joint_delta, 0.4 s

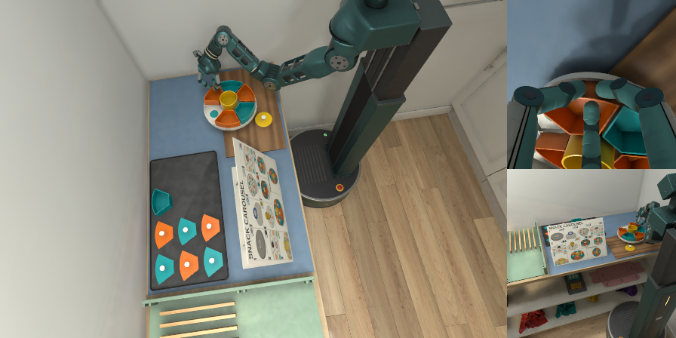R joints 31 41 94 33 -96 162, 569 -185 83, 10 18 -98, -99 -10 -12, 16, tips 0 -16 152, 13 7 152, -15 9 152. Torso joints 602. Base. Camera 434 668 1117, 1 -37 -93, -99 14 -6

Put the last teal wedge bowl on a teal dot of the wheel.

R425530533488486520518t500489501i510506500m493504500 B500500500
